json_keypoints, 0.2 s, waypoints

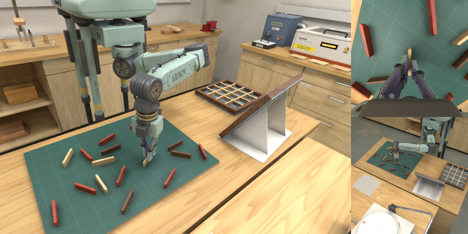R 681 -168 49, 0 0 -100, -85 -52 0, 7. Base. Camera 1146 -441 548, -65 53 -55, 61 79 4
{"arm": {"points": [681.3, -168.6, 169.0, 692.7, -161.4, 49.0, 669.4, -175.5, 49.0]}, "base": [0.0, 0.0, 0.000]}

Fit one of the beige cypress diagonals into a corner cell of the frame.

{"arm": {"points": [679.2, -149.3, 193.0, 687.3, -143.4, 73.0, 670.5, -154.9, 73.0]}, "base": [-0.1, 0.0, 0.000]}
